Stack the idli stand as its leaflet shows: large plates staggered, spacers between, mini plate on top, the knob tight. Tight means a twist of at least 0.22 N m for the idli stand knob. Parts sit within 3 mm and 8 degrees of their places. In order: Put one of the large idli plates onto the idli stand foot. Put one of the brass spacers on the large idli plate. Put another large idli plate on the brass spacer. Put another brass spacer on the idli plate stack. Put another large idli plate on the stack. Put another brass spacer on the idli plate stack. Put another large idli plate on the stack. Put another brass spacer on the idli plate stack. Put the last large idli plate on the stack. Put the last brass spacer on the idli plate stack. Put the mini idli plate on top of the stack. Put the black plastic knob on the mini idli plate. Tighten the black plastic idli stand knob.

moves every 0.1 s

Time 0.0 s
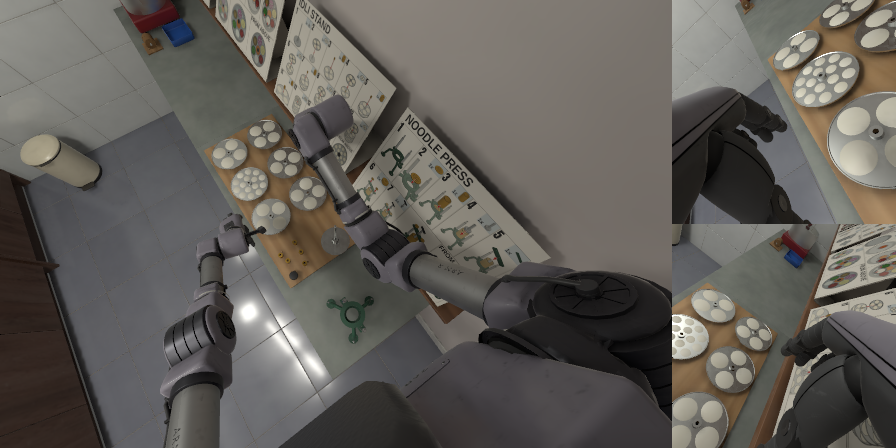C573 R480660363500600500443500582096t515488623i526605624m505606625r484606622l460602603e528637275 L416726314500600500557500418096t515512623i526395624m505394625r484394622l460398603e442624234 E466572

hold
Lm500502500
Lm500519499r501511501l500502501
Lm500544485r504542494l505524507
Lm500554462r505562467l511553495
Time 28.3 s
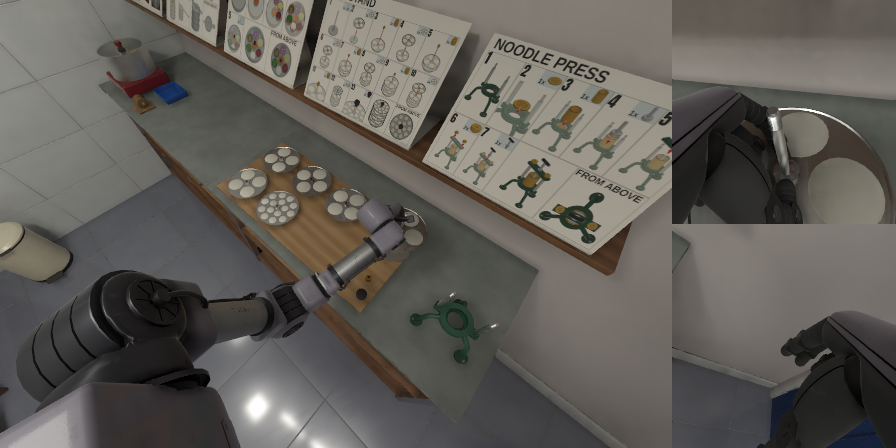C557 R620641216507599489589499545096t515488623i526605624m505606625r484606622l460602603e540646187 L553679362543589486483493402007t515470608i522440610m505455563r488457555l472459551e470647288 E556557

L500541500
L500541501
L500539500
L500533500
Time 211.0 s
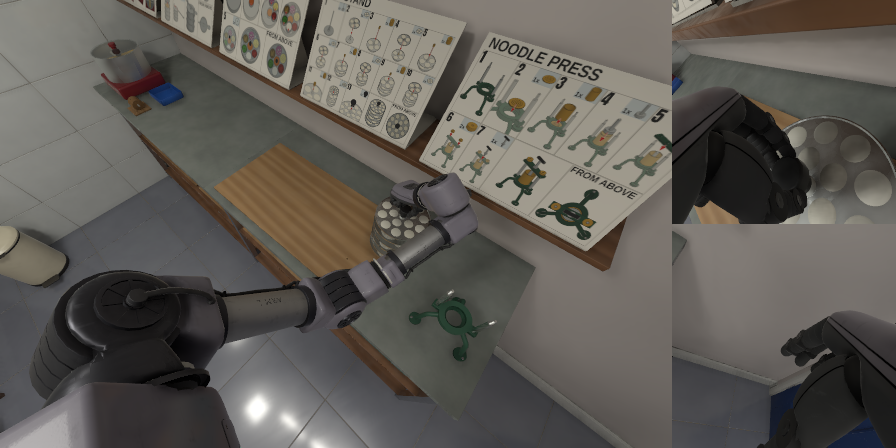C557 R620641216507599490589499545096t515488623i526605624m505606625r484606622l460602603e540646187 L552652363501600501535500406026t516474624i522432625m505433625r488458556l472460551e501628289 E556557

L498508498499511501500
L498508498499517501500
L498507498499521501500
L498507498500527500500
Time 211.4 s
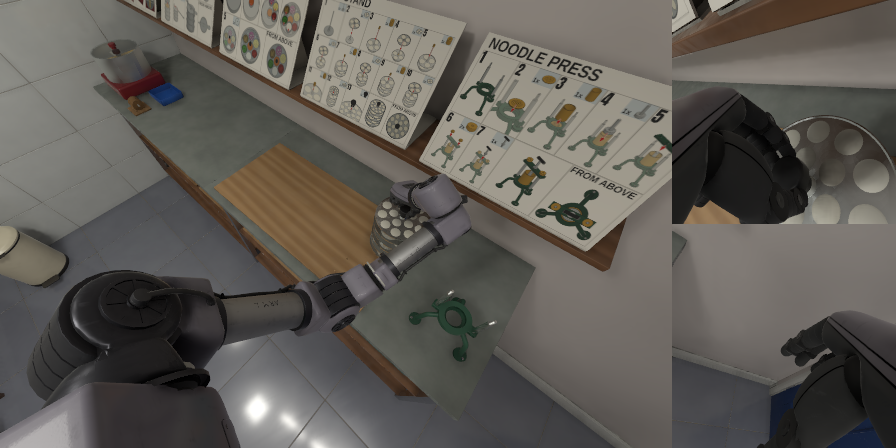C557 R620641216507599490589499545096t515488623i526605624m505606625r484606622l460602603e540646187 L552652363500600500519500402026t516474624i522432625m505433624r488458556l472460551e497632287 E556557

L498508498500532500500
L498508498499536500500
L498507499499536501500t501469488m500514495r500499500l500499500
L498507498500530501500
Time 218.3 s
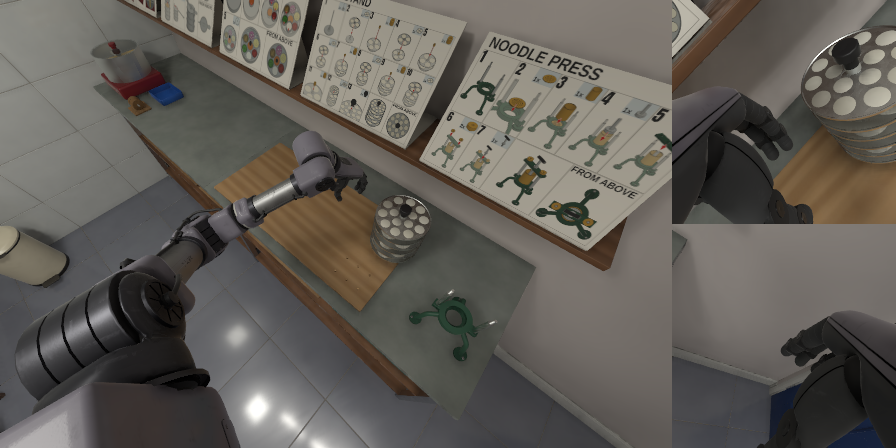C557 R620641216507599490589499545096t515488623i526605624m505606625r484606622l460602603e540646187 L510648375500600500415500447052t515487624i524420625m505419625r489460566l473462560e423627323 E556557

hold
hold
hold
hold
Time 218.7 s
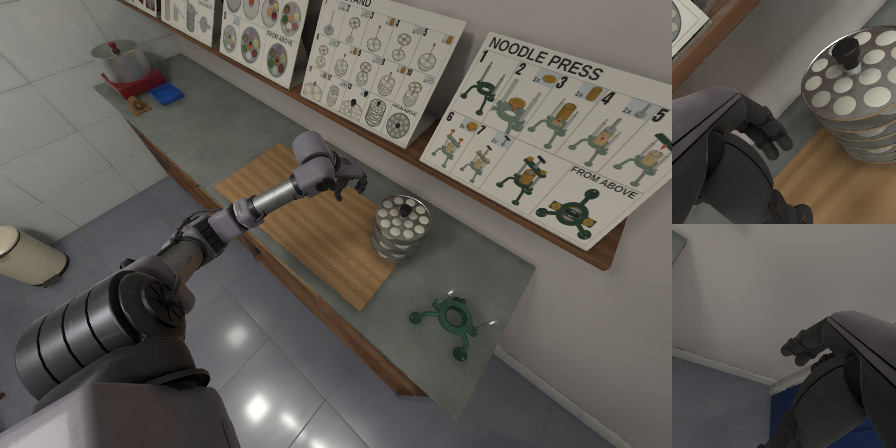C557 R620641216507599490589499545096t515488623i526605624m505606625r484606622l460602603e540646187 L510648375500600500415500447052t515487624i524420625m505419625r489460566l473462560e423627323 E556557

done
